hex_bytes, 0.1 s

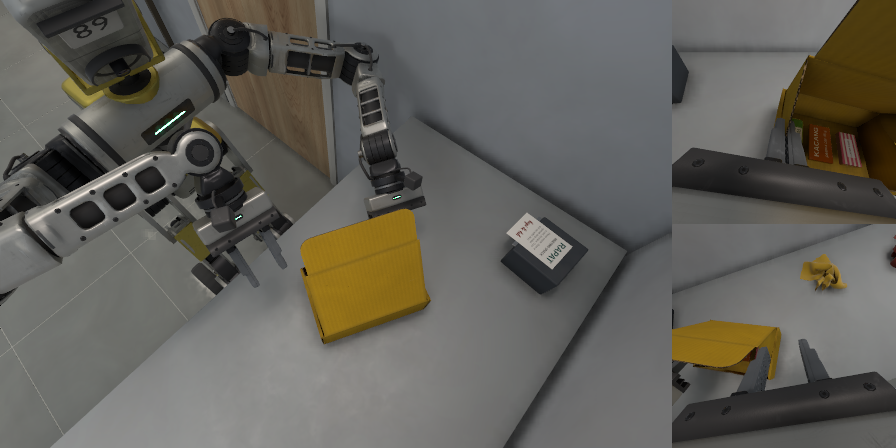R -130 530 183, 35 77 -54, -80 -6 -60, 41. L 123 670 278, 27 55 -79, -94 -1 -33, 1. Base. Camera 785, -3 90 44, 100 4 0

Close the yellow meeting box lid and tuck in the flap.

86D80C7C98837C073192A800800800800800800FEE800800800
